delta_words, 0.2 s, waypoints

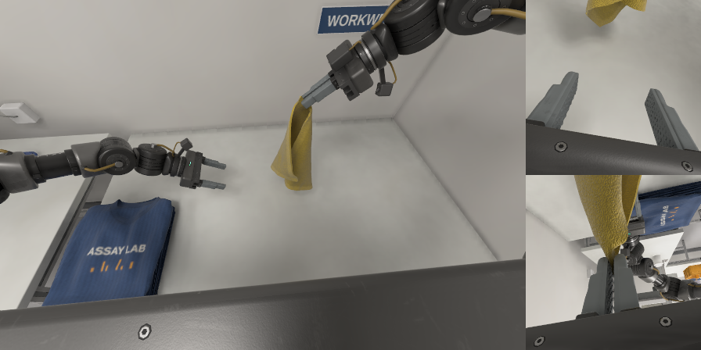R 101 260 389, -71 70 0, 4 4 -100, 4. L -136 522 361, 86 50 8, 9 0 -100, 70. Base. Head -5 55. Camera 1453, 0 82 57, 100 0 0

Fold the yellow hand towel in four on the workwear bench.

R right 0 tipaway 0 close 4 L left 1 B500500500 E501500
